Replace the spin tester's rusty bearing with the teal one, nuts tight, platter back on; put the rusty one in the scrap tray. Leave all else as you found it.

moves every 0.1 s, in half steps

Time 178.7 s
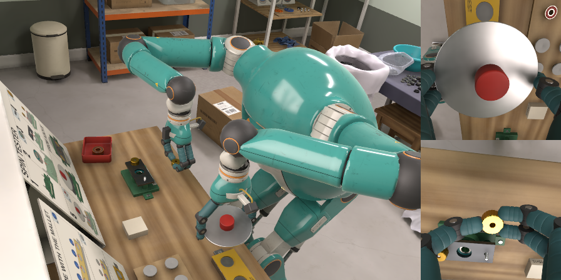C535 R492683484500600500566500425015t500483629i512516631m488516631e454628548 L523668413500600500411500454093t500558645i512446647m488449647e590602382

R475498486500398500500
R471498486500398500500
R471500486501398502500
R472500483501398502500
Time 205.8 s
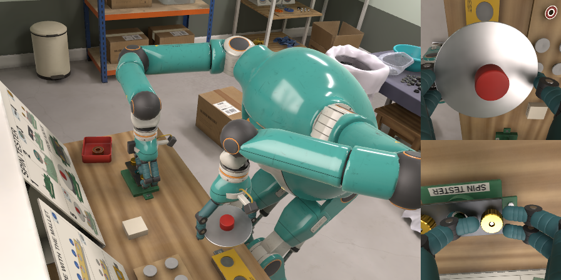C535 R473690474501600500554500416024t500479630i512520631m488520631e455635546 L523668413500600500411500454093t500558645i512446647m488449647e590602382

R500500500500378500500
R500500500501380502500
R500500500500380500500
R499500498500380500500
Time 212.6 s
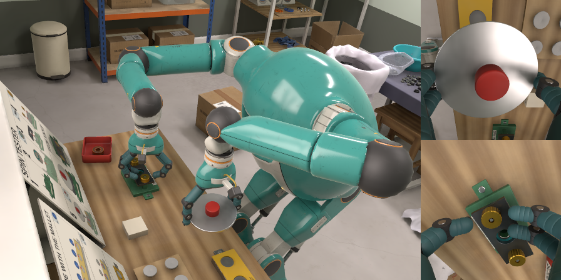C535 R473687473500600501400500496039t500471629i512527631m488527630e455636545 L513668425498600497411497454093t500558645i512446647m488449647e577598384

R489442532m500502500 L431500586495500504500e391466540
R479442558 L433498586495500504500e395474547
R469458582 L433498586495500504500e397480555
R463474596 L431500585497500505500e405482561
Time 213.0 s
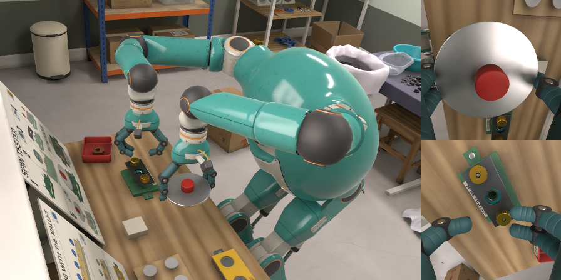C535 R468676487500600500400500496040t500471630i512528630m488528630e453630556 L498668443496600493411493454093t500558645i512446647m488449647e554592394

R460476601 L431500585497500505500
R464478600 L435500583495500504500
R462476600 L433500586495500504500
R462476598 L433498584495500506500
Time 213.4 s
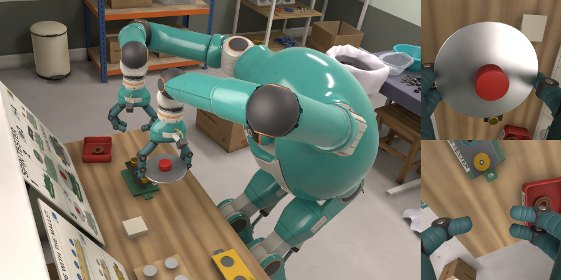C535 R460671509500600500400500496040t500471630i512528630m488528630e455627579 L483669462494599489412490454093t500558645i512446647m488449647e535591410

R462476598e533470601 L433498584495500506500e434500588
R469480586 L436500581495500506500e444502587
R476484567 L441504575495502506500e451508583
R485490542 L453514559
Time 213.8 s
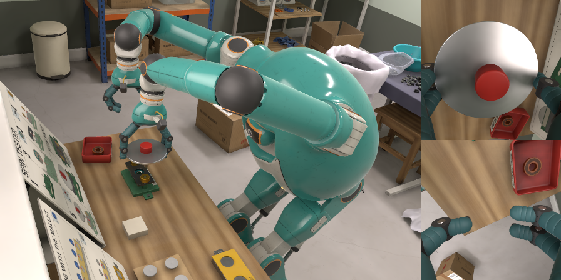C535 R453667526500600500400500496040t500471630i512528630m488528630e462621597 L470669478491599486412485455093t500558645i512446647m488449647e522592428

L466530539499500502500
R499500502 L481542520
L492544509
L499534502
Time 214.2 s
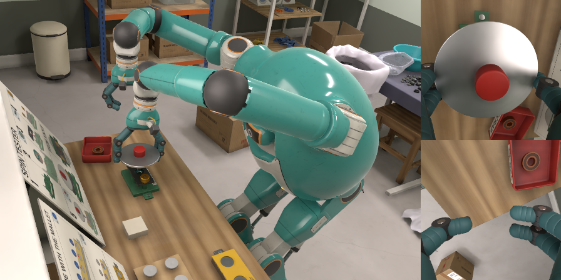C535 R453667527500600501400500496040t500471630i512528630m488528630e463620599 L466678482490598485412485455093t500558645i512446647m488449647e516597435

hold
hold
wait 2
L499500498
L499504498
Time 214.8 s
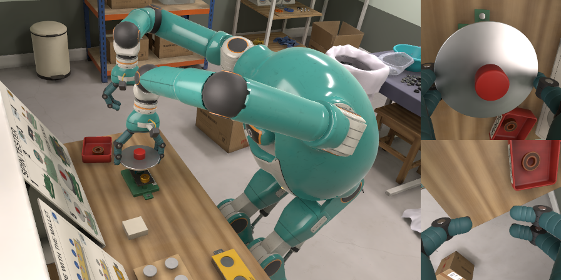C535 R453667527500600501400500496040t500471630i512528630m488528630e463620599 L466679482490598485412484455093t500558645i512446647m488449647e516598435

L499508498
L500510500
L501510502
L502510501
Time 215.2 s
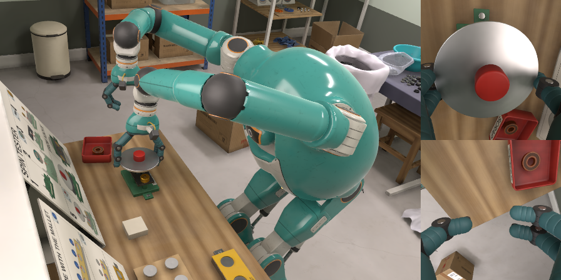C535 R453667527500600501400500496040t500471630i512528630m488528630e463620599 L466681482490598485412484455093t500558645i512447647m488449647e515599435

L500498500
Lt500483501i500514502m500506500
hold
hold
hold
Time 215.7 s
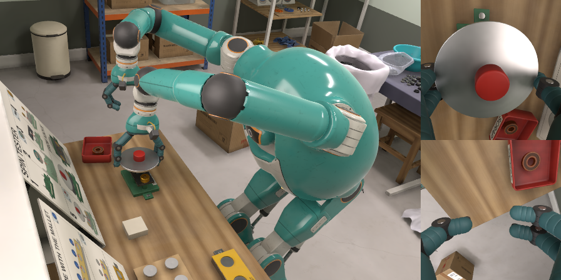C535 R453667527500600501400500496040t500471630i512528630m488528630e463620599 L466681482490598485412484455093t500558645i512446647m488449647e515599435

hold
L502498499
L504498501
L504500501
L502504501
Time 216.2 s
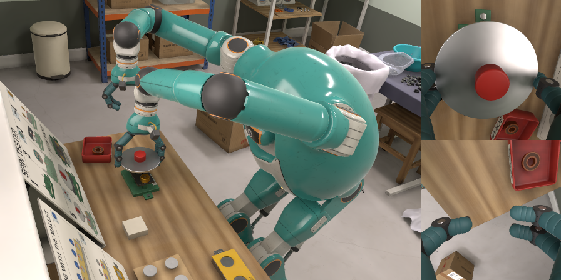C535 R453667527500600501400500496040t500471630i512528630m488528630e463620599 L466681482490598485412484455093t500558645i512446647m488449647e516599435

L500506500
L500508500
L500510500
L500510500
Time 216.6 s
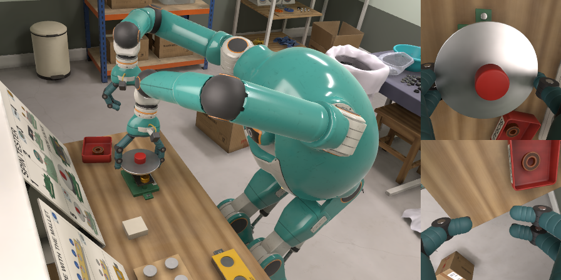C535 R453667527500600501400500496040t500471630i512528630m488528630e463620599 L466683482490598485412484455093t500558645i512446647m488449646e515600435

L500510500
L500510500
L500510500
L500510500
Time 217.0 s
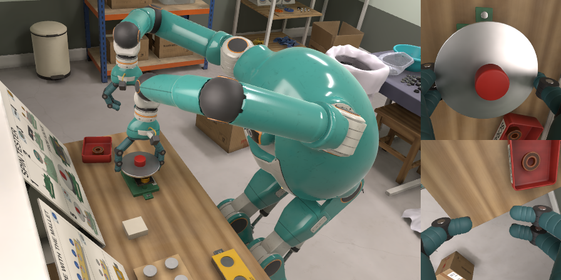C535 R453667527500600501400500496040t500471630i512528630m488528630e463620599 L466685482490598485412484455093t500558645i512446647m488449646e515601435

L500508500
L500498500
hold
hold
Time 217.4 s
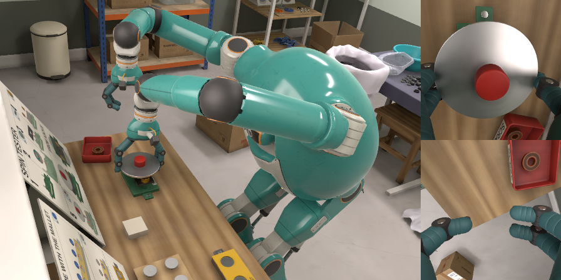C535 R453667527500600501400500496040t500471630i512528630m488528630e463620599 L466685482490598485412484455093t500558645i512446647m488449646e515602435

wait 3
Lt500484501
L502500499t500492501i500507501m500502500
Lt500501500i500500501m500500501
Lt500502500i500498500m500498500
Lt500502500i500497500m500497500
Lt500503500i500497500m500496500
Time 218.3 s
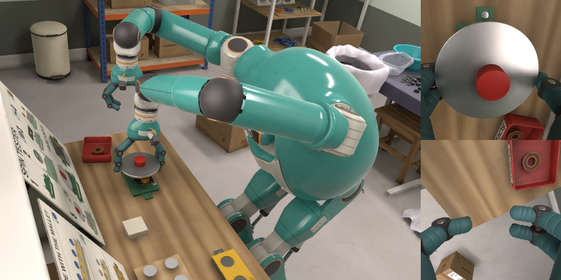C535 R453667527500600501400500496040t500471630i512528630m488528630e463620599 L467685482490598485412484455099t500561645i512443647m488447647e515602435

Lt500507500i500491500m500488500
Lt500514500i500483500m500482500
Lt500510500i500487499
Li500493499
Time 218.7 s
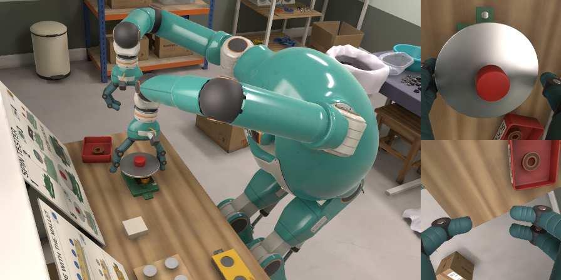C535 R453667527500600501400500496040t500471630i512528630m488528630e463620599 L467685482490598485412484455126t500573645i512428647m488431647e515602435

hold
hold
hold
L500488500503500497500
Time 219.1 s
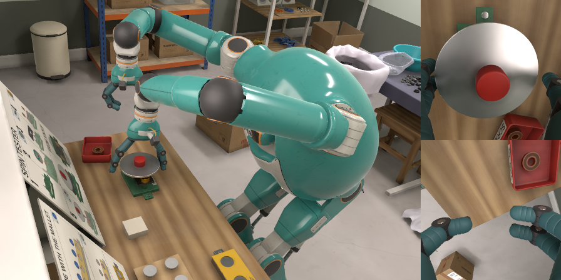C535 R453667527500600501400500496040t500471630i512528630m488528630e463620599 L467685482490598485412484455126t500573645i512428647m488428647e515602435

L501466498508500493500
L507438494514500490500
L514416490521500486500
L530416481519500488500
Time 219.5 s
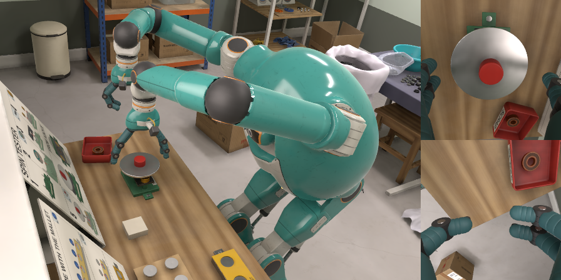C535 R453667527500600501400500496040t500471630i512528630m488528630e463620599 L468673481497600496411495454126t500573645i512428647m488428647e518598429

L549426469
L555444467501500498500
L546462472
L530480481
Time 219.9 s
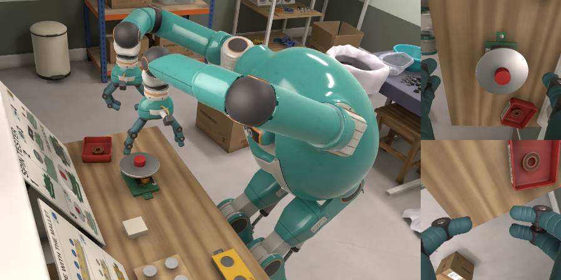C535 R453667527500600501400500496040t500471630i512528630m488528630e463620599 L479661475499600500411499454126t500573645i512428647m488428647e527592419

hold
L502500499
hold
hold
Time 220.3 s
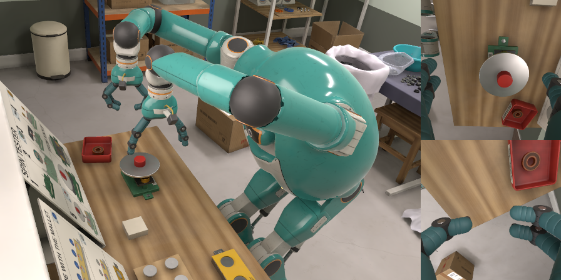C535 R453667527500600501400500496040t500471630i512528630m488528630e463620599 L480660474500600500411500454126t500573645i512428647m488428647e528591418

hold
hold
hold
hold
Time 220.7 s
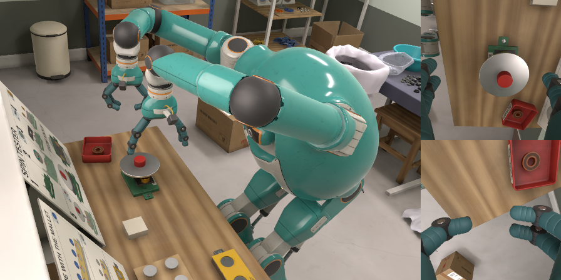C535 R453667527500600501400500496040t500471630i512528630m488528630e463620599 L480660474500600500411500454126t500573645i512428647m488428647e528591418

hold
hold
hold
hold
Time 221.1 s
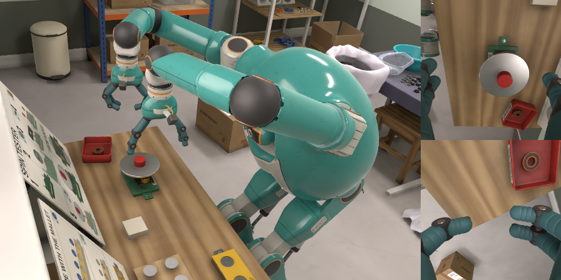C535 R453667527500600501400500496040t500471630i512528630m488528630e463620599 L480660474500600500411500454126t500573645i512428647m488428647e528591418

done
